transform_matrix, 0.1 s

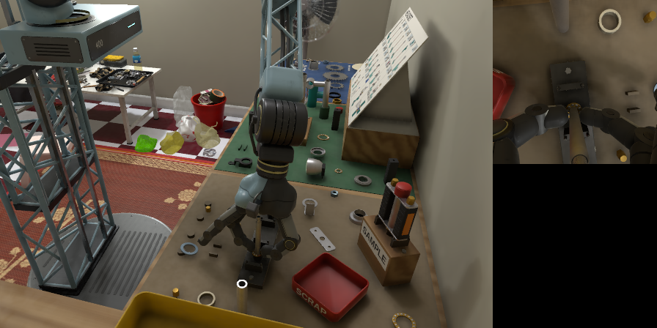R 593 -367 792, -11 -22 -97, -95 31 4, 13, tips 0 -20 157, 30 110 168, 0 16 160, -30 110 168. Base. Camera 634 -916 1359, -10 84 -54, 99 12 0
matrix: -0.288 -0.951 -0.112 0.593 -0.926 0.307 -0.222 -0.367 0.245 0.040 -0.969 0.792; gripper: 0.013; thumb: 0.000 -0.020 0.157; index: 0.030 0.110 0.168; middle: 0.000 0.016 0.160; ring: -0.030 0.110 0.168
base: 0.000 0.000 0.000

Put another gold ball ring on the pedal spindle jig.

matrix: -0.288 -0.951 -0.112 0.593 -0.926 0.306 -0.221 -0.367 0.245 0.040 -0.969 0.791; gripper: 0.012; index: 0.030 0.109 0.168
